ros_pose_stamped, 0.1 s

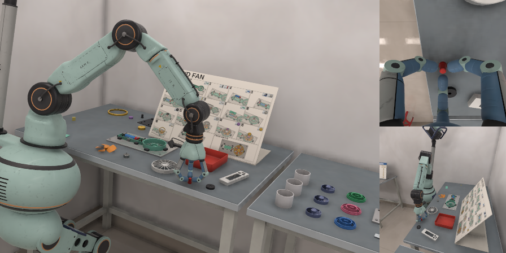R 119 -519 11, 0 0 -100, 86 -50 0, 19, tips 0 -18 133, 15 8 133, -15 9 132. Base. Camera -1092 -1137 646, 84 44 -30, 49 -87 9
pose: {position: {x: 0.1190, y: -0.5186, z: 0.0109}, orientation: {x: -0.867, y: -0.498, z: -0.001, w: 0.001}}
gripper: {position: 0.0190}
thumb: {thumb_x: 0.0000, thumb_y: -0.0179, thumb_z: 0.1330}
index: {index_x: 0.0153, index_y: 0.0085, index_z: 0.1329}
middle: {middle_x: -0.0148, middle_y: 0.0089, middle_z: 0.1322}
base: {forward: 0.0000, left: 0.0000, turn_left: 0.000}

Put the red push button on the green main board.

pose: {position: {x: 0.1189, y: -0.5184, z: 0.0110}, orientation: {x: -0.867, y: -0.498, z: -0.001, w: 0.001}}
gripper: {position: 0.0134}
thumb: {thumb_x: 0.0000, thumb_y: -0.0119, thumb_z: 0.1330}
index: {index_x: 0.0103, index_y: 0.0065, index_z: 0.1329}
middle: {middle_x: -0.0108, middle_y: 0.0059, middle_z: 0.1332}
base: {forward: 0.0001, left: 0.0001, turn_left: 0.000}
